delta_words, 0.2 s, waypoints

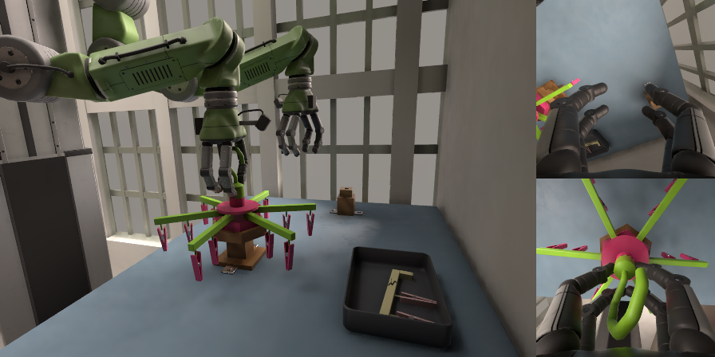R -85 139 560, -1 100 0, -26 0 -97, 22, tips 18 -20 146, 18 19 145, -18 6 140, -18 -6 140. L 82 99 794, 0 100 0, 76 0 64, 52, tips 19 34 147, 18 -34 147, -18 -34 147, -18 34 146. Base. Camera 283, -1 21 98, 100 5 0

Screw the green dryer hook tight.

R right 3 up 1 away 5 cw 21 close 15t500520491i500472486m500486492r500514492 L right 1 tipaway 0 open 1t500500500i500500500m500500500r500500500 B500500500
